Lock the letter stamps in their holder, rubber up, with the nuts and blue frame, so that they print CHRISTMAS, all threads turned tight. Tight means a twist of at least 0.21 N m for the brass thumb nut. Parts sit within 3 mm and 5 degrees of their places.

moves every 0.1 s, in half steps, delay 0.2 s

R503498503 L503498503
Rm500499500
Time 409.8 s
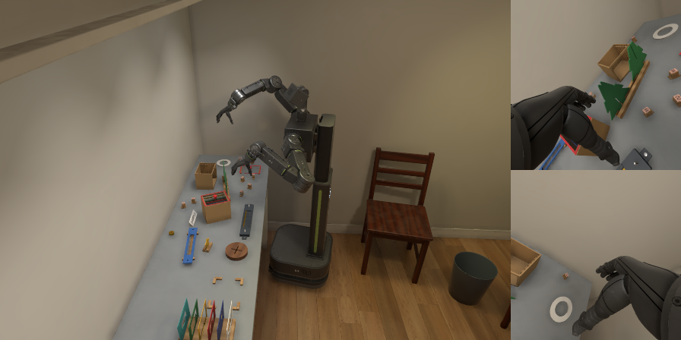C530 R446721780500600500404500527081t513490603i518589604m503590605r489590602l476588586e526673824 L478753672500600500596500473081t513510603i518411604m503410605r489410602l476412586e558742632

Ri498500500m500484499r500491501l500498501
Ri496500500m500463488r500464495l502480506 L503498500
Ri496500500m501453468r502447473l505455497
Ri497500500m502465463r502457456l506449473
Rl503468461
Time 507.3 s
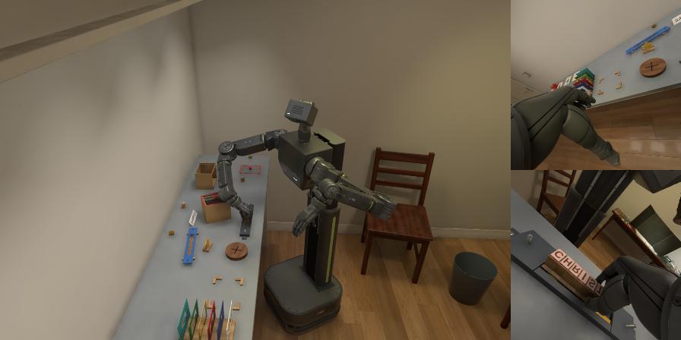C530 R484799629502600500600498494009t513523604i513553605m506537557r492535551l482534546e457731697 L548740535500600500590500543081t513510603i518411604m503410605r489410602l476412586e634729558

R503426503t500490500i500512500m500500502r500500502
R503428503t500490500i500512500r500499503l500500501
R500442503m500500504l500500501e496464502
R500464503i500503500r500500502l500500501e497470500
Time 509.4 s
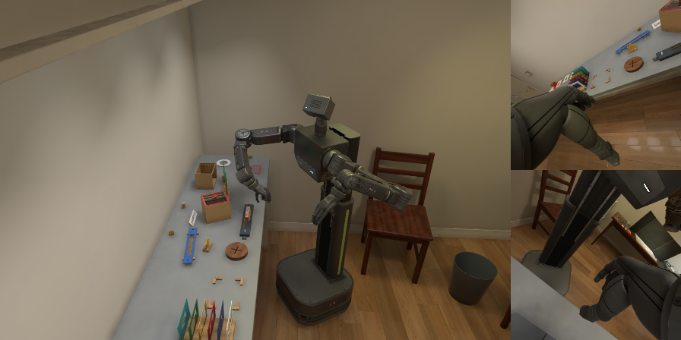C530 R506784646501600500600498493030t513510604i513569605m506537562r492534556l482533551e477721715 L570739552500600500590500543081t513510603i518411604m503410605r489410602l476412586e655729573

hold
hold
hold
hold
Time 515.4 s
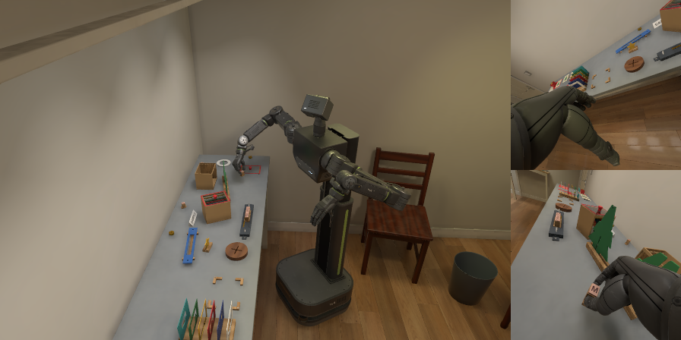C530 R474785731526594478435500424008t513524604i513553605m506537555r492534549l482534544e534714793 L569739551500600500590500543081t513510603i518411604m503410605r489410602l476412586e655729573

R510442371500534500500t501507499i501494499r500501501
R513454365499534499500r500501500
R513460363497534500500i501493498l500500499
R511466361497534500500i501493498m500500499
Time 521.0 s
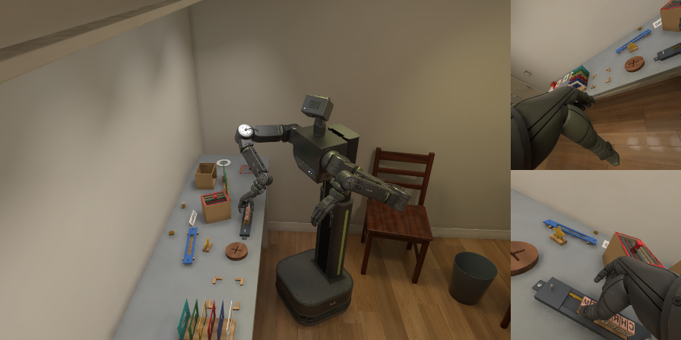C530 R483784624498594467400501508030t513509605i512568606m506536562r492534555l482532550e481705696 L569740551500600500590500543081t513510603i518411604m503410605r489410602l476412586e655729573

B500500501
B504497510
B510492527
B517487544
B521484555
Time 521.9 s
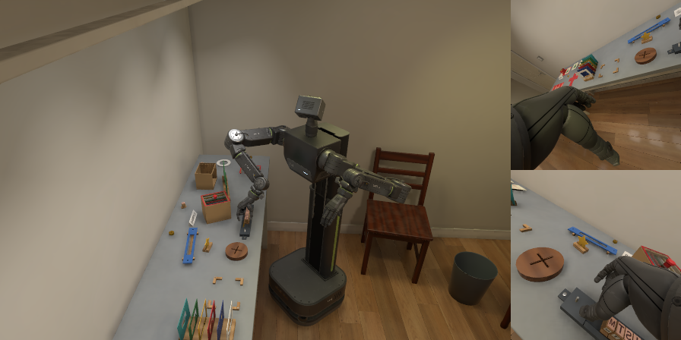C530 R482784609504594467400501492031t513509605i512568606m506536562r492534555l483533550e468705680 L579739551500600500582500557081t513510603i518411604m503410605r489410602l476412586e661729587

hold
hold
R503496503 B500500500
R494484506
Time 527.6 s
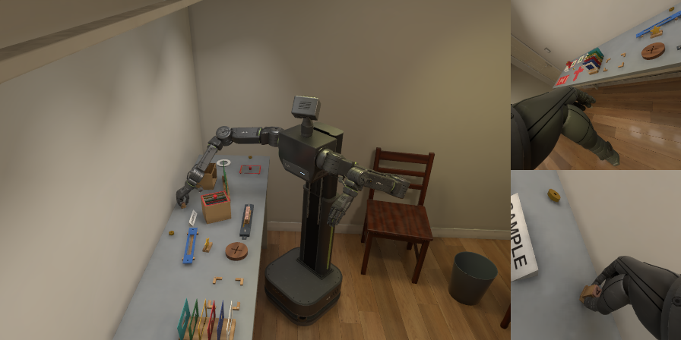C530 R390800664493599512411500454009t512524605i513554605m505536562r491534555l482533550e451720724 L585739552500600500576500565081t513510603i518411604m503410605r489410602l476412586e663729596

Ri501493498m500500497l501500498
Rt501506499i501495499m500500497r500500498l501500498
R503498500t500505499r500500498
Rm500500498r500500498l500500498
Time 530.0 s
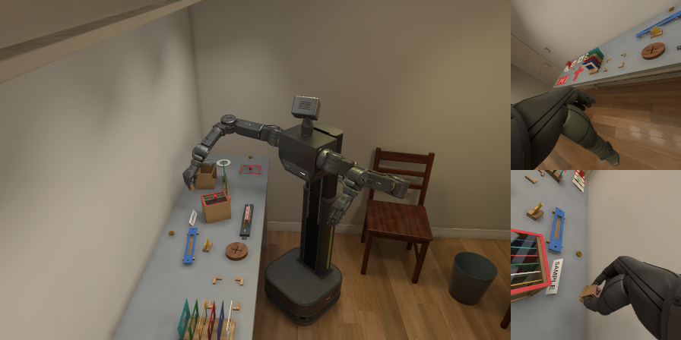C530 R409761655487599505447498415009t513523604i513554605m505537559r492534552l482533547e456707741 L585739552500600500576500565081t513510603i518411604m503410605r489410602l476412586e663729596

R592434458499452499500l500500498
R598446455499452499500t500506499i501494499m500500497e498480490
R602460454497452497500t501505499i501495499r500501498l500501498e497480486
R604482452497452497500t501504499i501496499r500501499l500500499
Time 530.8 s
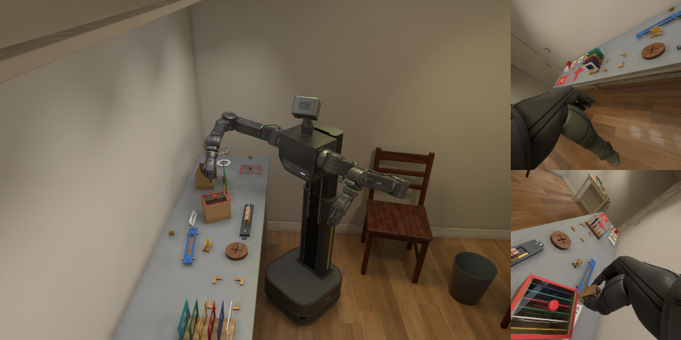C530 R440745640487599496499495400009t513524604i513553605m506537557r492535550l482534545e456702739 L585739552500600500576500565081t513510603i518411604m503410605r489410602l476412586e663729596

R591568460498454496500t501506499i501495499e482514452
R587572461498454496500t501507499i501494499m500500499r500500499e482516447
R585574463497452497500t501506499i501495499l500500499
R584576461497452497500t500504499i500496499
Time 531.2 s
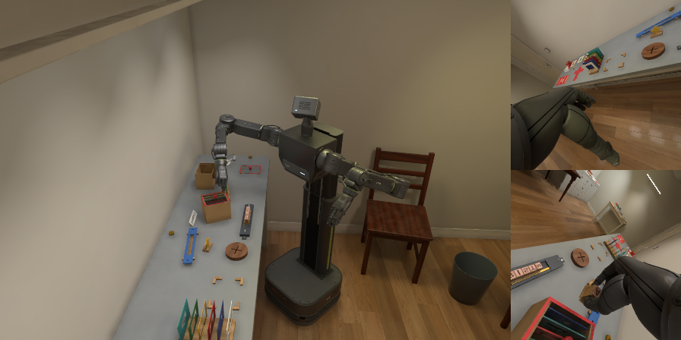C530 R456754633489599492526495404009t513523605i513553605m506536559r492534552l482534547e454704732 L585739552500600500576500565081t513510603i518411604m503410605r489410602l476412586e663729596

R583576463497452497500t500503499i500497499
R581578464497454497500t500502499m500500501r500500501l500500501
R577582466497454497500i500498499
R566588472499456499500t500502500m500500502r500500502e494554428
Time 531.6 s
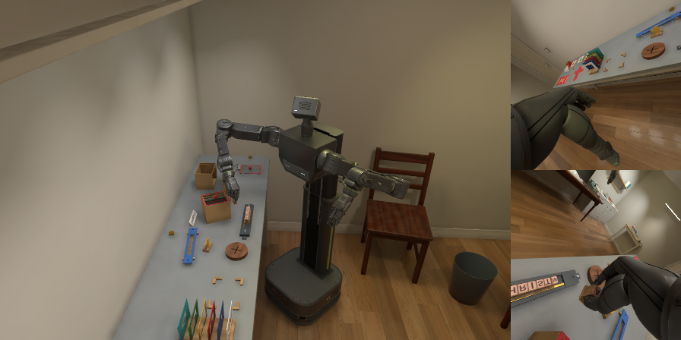C530 R470767626493599489551494414008t513524605i513553605m506536557r492534551l482534546e451709721 L585739552500600500576500565081t513510603i518411604m503410605r489410602l476412586e663729596

R548590479499456499500t500503499i500497499e499558435
R529576489500448500500t501507499i501493499r499500500
R514548497500430506500t501508498m500500498r499500498l500500499
R507520501499414510500i501492498l500500498
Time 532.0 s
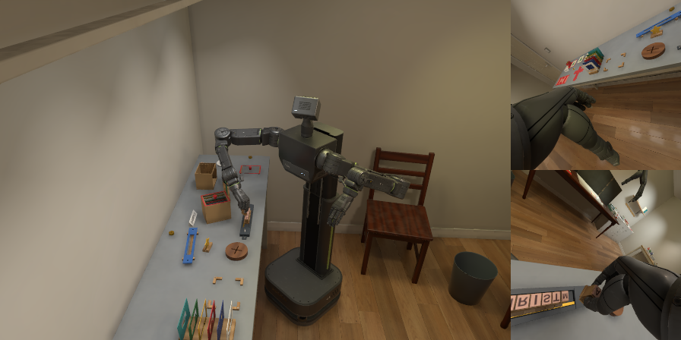C530 R482781620498599487572493431009t513523605i513553605m506536559r492534553l482534547e449717710 L585739552500600500576500565081t513510603i518411604m503410605r489410602l476412586e663729596

R503504503499402513500t500506499i501494498m500500497r500500498e508520433
R501498501499416510500t500504499i501495498r500501499
R501498501500446506500t500503499i500497499m499500500
Rt500503499i500498499r500501501l501500501
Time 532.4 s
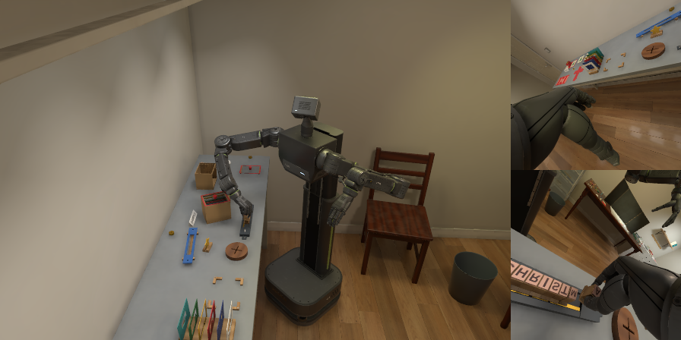C530 R483787620499599487595497469008t513524604i513553605m506536557r491534551l482534546e450724701 L585739552500600500576500565081t513510603i518411604m503410605r489410602l476412586e663729596

R500498503t500502500i500498500m500500502r500500502
Rt500504499i500496499
Rt500507499i501493499r500500499
Rt500505499i501494499m500501499
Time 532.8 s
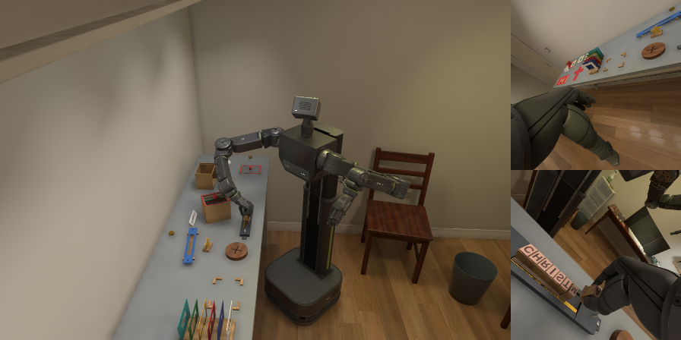C530 R484787620500599487600499492009t513523604i513553605m505536557r492535551l482534546e451725695 L585740552500600500576500565081t513510603i518411604m503410605r489410602l476412586e663729596

Rt500504499i500496499r500500499
R500500503t500503499i500497499m499500500
R499500504t500502499i500498499m500500501r500500501
Rm500500502l500500501
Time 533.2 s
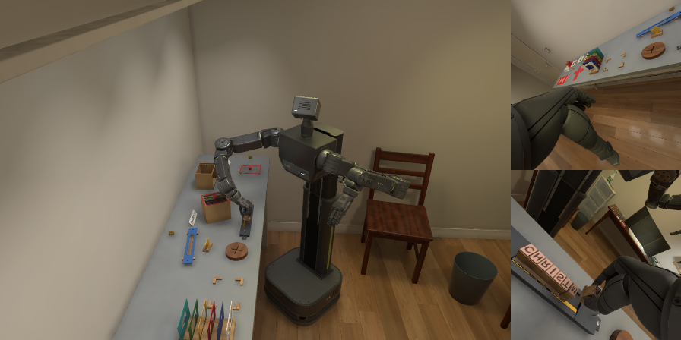C530 R483787620500599487600499492009t513524605i513553606m506537557r492535551l482534546e451725695 L585740552500600500576500565081t513510603i518411604m503410605r489410602l476412586e663729596

Rt500502500m500500502r500500502
Rt501504499i501496499
Rt501506499i501494499m500500499r500499500
Rr500500498l500500499
R500500503m500500498
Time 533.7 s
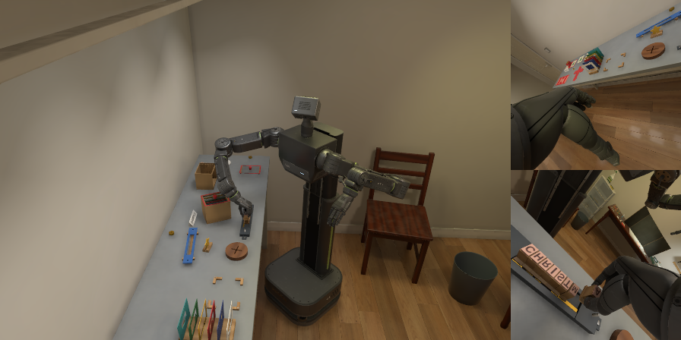C530 R483787620500599487600499492009t513523604i513553605m505537559r492534553l482534547e451725695 L585740552500600500576500565081t513510603i518411604m503410605r489410602l476412586e663729596

R499510504497500500500t500504499i500495498
R499522507t500503500i500497499
R499536507497500500500m500500501
R500544506497500500500t500503500i500498500r500500501l500500501
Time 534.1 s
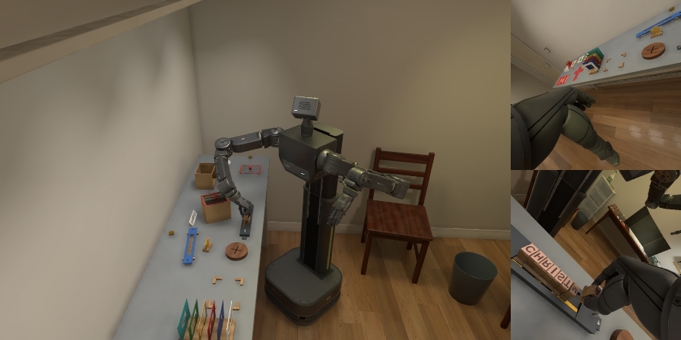C530 R483788620500599486600499492008t513524604i513553605m505537557r492534551l482534546e451725696 L585740552500600500576500565081t513510603i518411604m503410605r489410602l476412586e663729596

R499540504t500502499m500500502
R500530503i500498499r500500502
R502518504m500500502l501499501
R504508504e500496497
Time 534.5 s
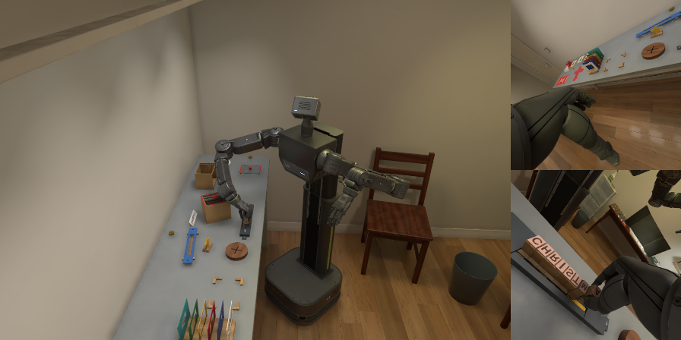C530 R483794620500599485600499492009t513523605i513553606m505537558r492534552l482534547e452729696 L585740552500600500576500565081t513510603i518411604m503410605r489410602l476412586e663729596

R503506503t500504500i500497500r500500501e500496497
R502506504t500508498i501493498m500500499r500500499
Rt501510498i502491498m500500497r500500498l500500498
Rt501507498i501493498
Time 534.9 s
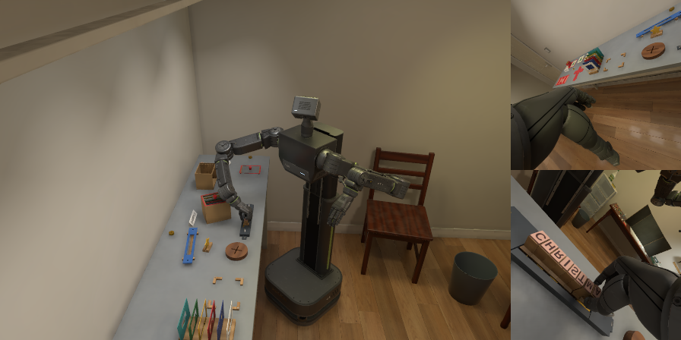C530 R483797621500599485600499492009t513523604i513553605m505537560r492534553l482533548e452730696 L585740552500600500576500565081t513510603i518411604m503410605r489410602l476412586e663729596

Rt501505499i501495499m500500497r500500498
Rt500504499i500496499m500500499r500501499l500501499
Rt500503499i500497499l500501500
Rm500500502r500500501
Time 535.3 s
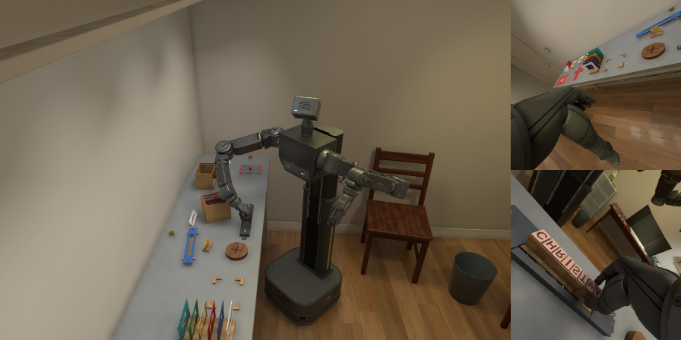C530 R483797621500599485600499492008t513524604i513553605m506537557r492534551l482533546e452730696 L585740552500600500576500565081t513510603i518411604m503410605r489410602l476412586e663729596

R500500503t500502500i500499500m500500501
Rt500501500i501500500m500500499r500499500l500499500
Rt500499500i500501500m500500499r500500499
Rt500498500i500501500
R500488503t500498500i500502500
R500470503t500497500i500503500
R500442503500508500500t500492500i500509500m500500502r500500502l500500501
R503416503497520500500t500488500i499513500m500499503r500500503l500500502
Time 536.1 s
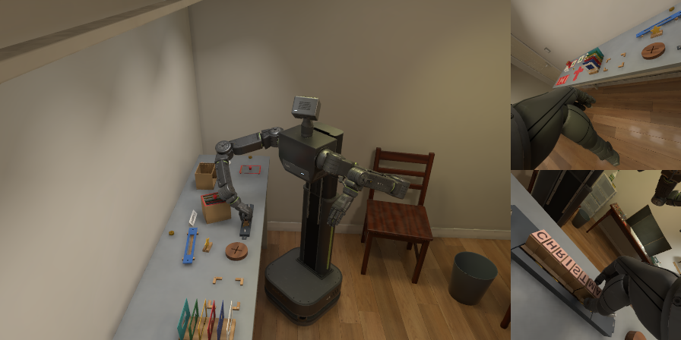C530 R483797621500599485600499492011t512522605i513554605m506537557r492534551l482533546e452730696 L585740552500600500576500565081t513510603i518411604m503410605r489410602l476412586e663729596

R502398504496532502500t500491500m500500504r500500504e488442541
R499392507494540500500i500506500m500500503r500500502l500500502e490436548
R492390514494546500500r500500502l501500502
R482394524494548500500m500500501
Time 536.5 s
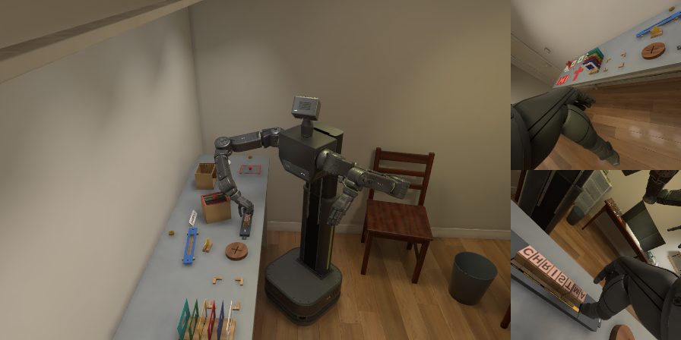C530 R483785621498599484598500483027t512512605i512567606m506536560r492534553l482533548e450724700 L585740552500600500576500565081t513510603i518411604m503410605r489410602l476412586e663729596

R468406539496548502500
R453422555496548502500m500500501
R439444566496546502500
R431464575496546502500e521482611
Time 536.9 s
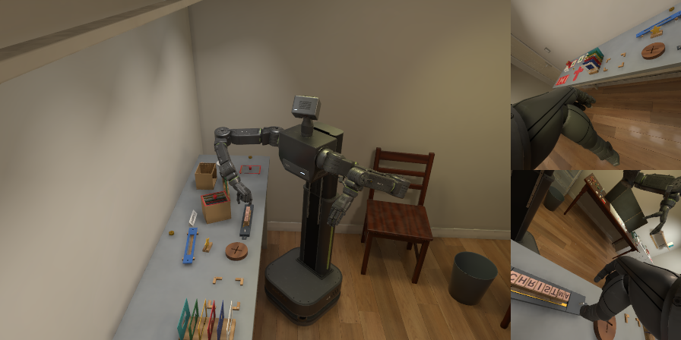C530 R480768624492598482590499457030t512510605i513569606m506536562r492534555l482533550e449714711 L585740552500600500576500565081t513510603i518411604m503410605r489410602l476412586e663729596

R427482579496548504500
R425494581496548504500
R425502581496548504500
R424506582499548504500
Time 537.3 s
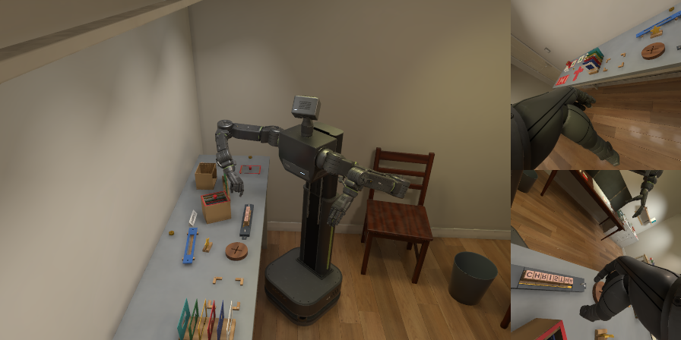C530 R469760635486597483575499434030t512510605i513569606m506536562r492534555l482533550e452710730 L585740552500600500576500565081t513510603i518411604m503410605r489410602l476412586e663729596

R424506582499548504500
R424506582499548504500
R425506581499548504500
R425506581500548506500
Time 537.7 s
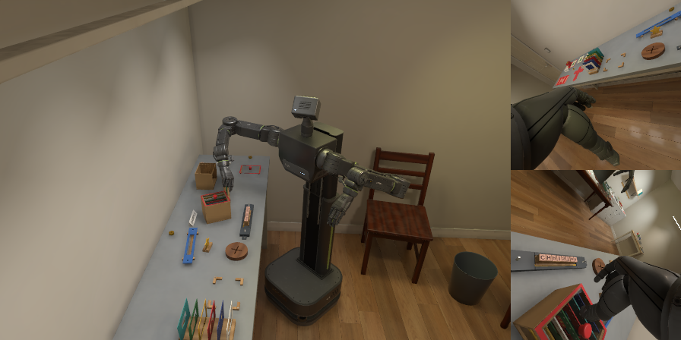C530 R458761647480597485557499418030t512510605i513569606m506536562r492534555l482533550e459712746 L585739552500600500576500565081t513510603i518411604m503410605r489410602l476412586e663729596

R425506581500548506500
R425504581499548507500
R425504581499548507500
R424504582500548506500
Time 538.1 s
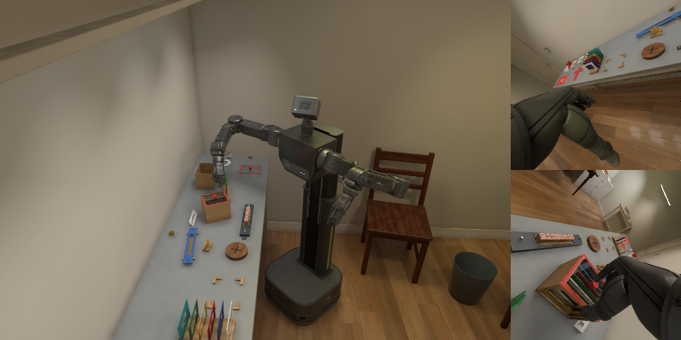C530 R443762662474596491529499404030t512510605i513569606m506536562r492534555l482533550e466715758 L585739552500600500576500565081t513510603i518411604m503410605r489410602l476412586e663729596

R423506581502548507500
R424506579502548507500
R427506577502546507500
R431504572502544504500e522508515
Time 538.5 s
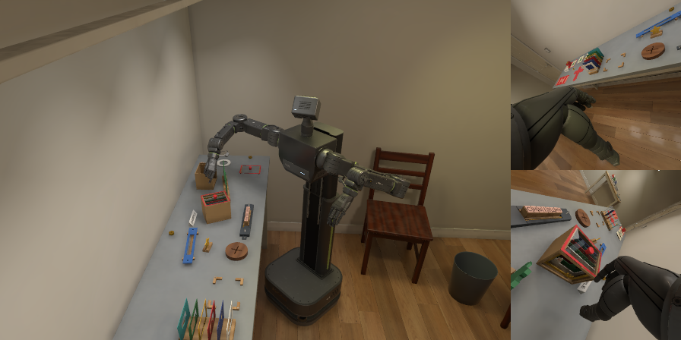C530 R430763675470595499502499400030t512510605i513569606m506536562r492534555l482533550e473716765 L585739552500600500576500565081t513510603i518411604m503410605r489410602l476412586e663729596

R439504564502536504500e516508510
R450502552502528504500e510506507
R465502536502518504500e507504504
R482500522
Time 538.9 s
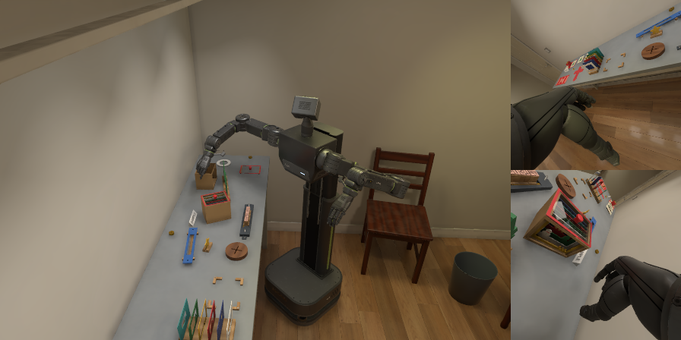C530 R418764687468594507477500403030t512510605i513569606m506536562r492534555l482533550e477717768 L585739552500600500576500565081t513510603i518411604m503410605r489410602l476412586e663729596

R493500510501504501500
hold
hold
hold
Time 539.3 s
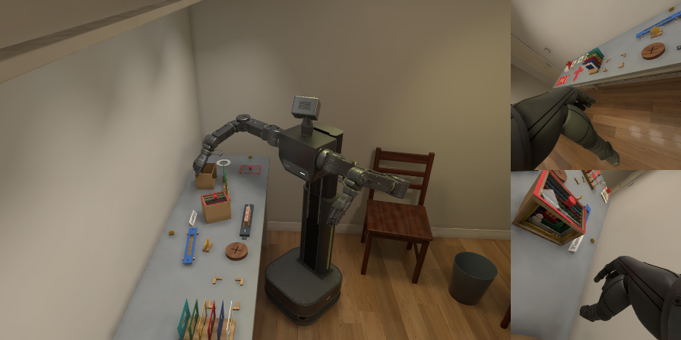C530 R413764692467594510469500405030t512510605i513569606m506536562r492534555l482533550e477718769 L585739552500600500576500565081t513510603i518411604m503410605r489410602l476412586e663729596

hold
R503500500
R504500498
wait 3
B500500499
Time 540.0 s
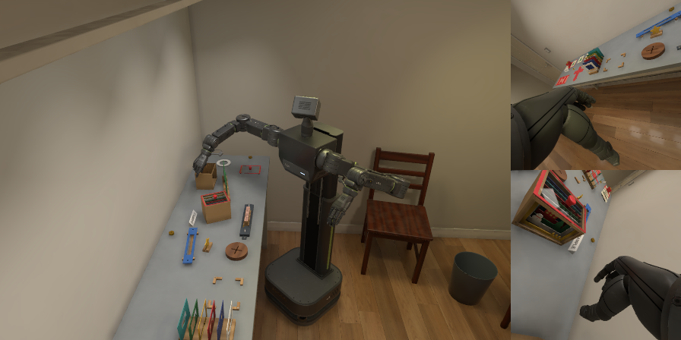C530 R413764692467594511469500405030t512510605i513569606m506536562r492534555l482533550e477718769 L585739552500600500576500565081t513510603i518411604m503410605r489410602l476412586e663729596

B501500492
R501498501 B502499480
B503498465
B504498452
B506498442
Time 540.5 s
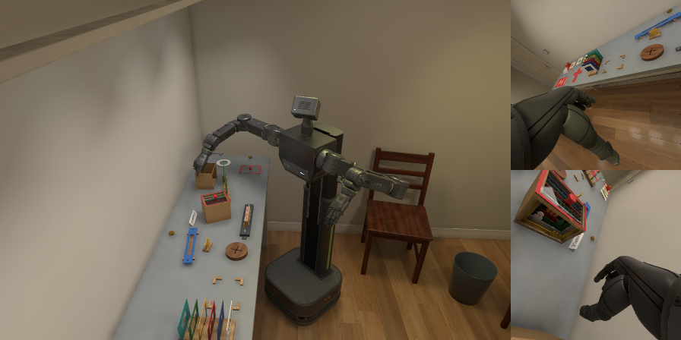C530 R413764696467594512466500406030t512510605i513569606m506536562r492534555l482533550e479718771 L581739551500600500578500563081t513510603i518411604m503410605r489410602l476412586e660729593

B506497434
B506496429
B507496428
B507497430
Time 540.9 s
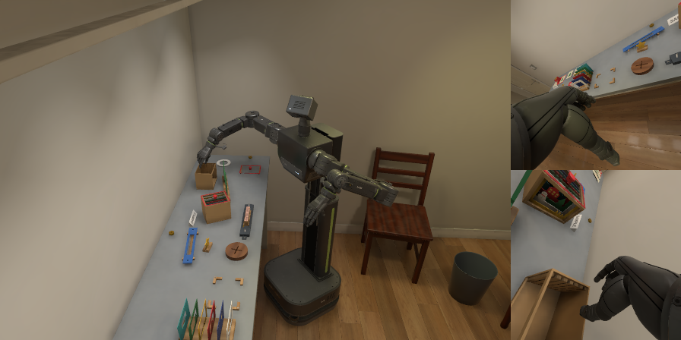C530 R416764723470594517451500413030t512510605i513569606m506536562r492534555l482533550e494718786 L556739552500600500587500549081t513510603i518411604m503410605r489410602l476412586e641729579

B506497434
B505497442
B504498452
B503499465
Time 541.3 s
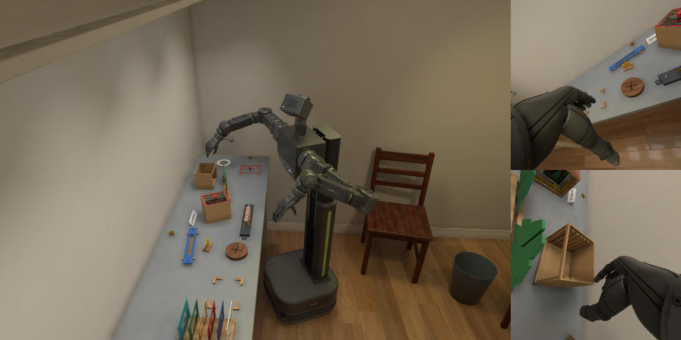C530 R425765755474594523433500425030t512510605i513569606m506536562r492534555l482533550e515718800 L526739558500600500596500529081t513510603i518411604m503410605r489410602l476412586e615729567

B502499479
hold
hold
hold
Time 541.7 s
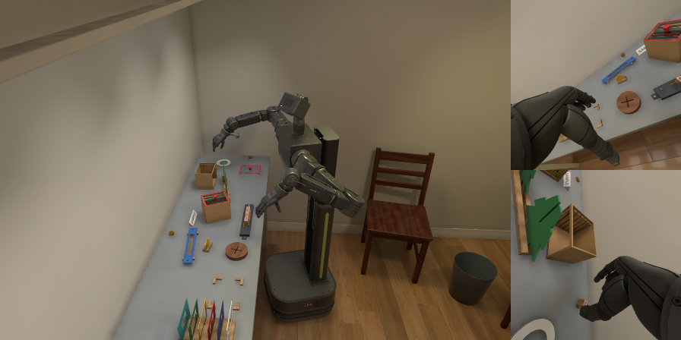C530 R433764771477594526425500433030t512510605i513569606m506536562r492534555l482533550e527718805 L511739564500600500598500518081t513510603i518411604m503410605r489410602l476412586e600729563

hold
hold
R489506506500498500500
R475514512
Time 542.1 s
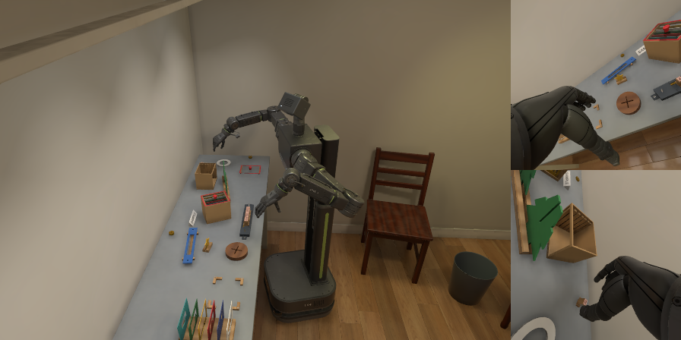C530 R433764771477594526425500433030t512510605i513569606m506536562r492534555l482533550e527718805 L511739564500600500598500518081t513510603i518411604m503410605r489410602l476412586e600729563

R452526521500494500500
R434536528500492500500
R419548536500490500500
R409556540500490500500
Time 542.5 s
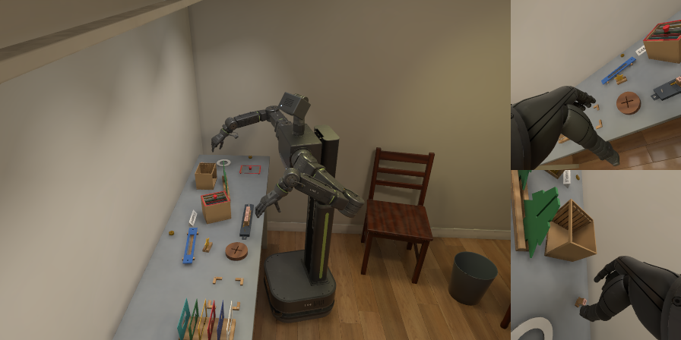C530 R429766772477594525426500432030t512510605i513569606m506536562r492534555l482533550e524717805 L511739564500600500598500518081t513510603i518411604m503410605r489410602l476412586e600729563

R406562540500488503500
R409566540500488503500
R424570533500490503500
R443570525501492501500
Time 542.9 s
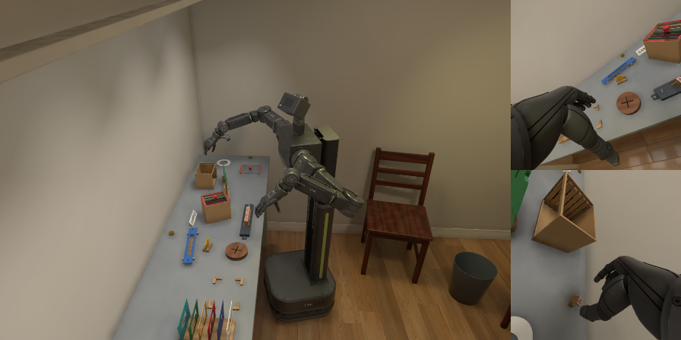C530 R415775778476594523431500428030t512510605i513569606m506536562r492534555l482533550e510717800 L511739564500600500598500518081t513510603i518411604m503410605r489410602l476412586e600729563

R468562516501494501500
R486548509
R496530504
hold
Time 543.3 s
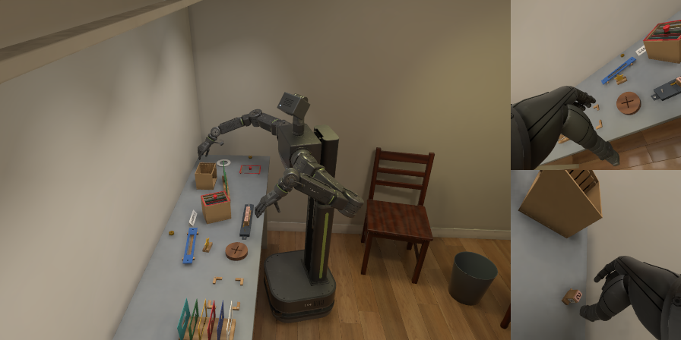C530 R403787783475594522435500424030t512510605i513569606m506536562r492534555l482533550e498721794 L511739564500600500598500518081t513510603i518411604m503410605r489410602l476412586e601729563

hold
hold
hold
R499500501
